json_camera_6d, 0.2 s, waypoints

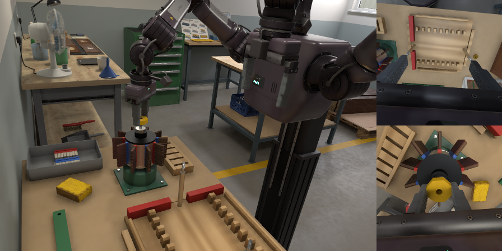R -152 -20 898, -9 90 43, -36 37 -85, 40. L 166 -75 628, -9 90 43, 46 42 -79, 110. Base. Camera 609, 9 -90 -43
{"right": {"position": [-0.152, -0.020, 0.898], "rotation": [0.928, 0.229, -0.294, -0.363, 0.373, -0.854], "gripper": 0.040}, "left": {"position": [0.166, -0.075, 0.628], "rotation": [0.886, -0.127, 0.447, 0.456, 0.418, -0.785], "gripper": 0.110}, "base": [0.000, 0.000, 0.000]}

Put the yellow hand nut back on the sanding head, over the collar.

{"right": {"position": [-0.152, -0.010, 0.903], "rotation": [0.928, 0.229, -0.294, -0.362, 0.373, -0.854], "gripper": 0.000}, "left": {"position": [0.166, -0.075, 0.628], "rotation": [0.886, -0.126, 0.447, 0.456, 0.418, -0.786], "gripper": 0.110}, "base": [0.000, 0.000, 0.000]}
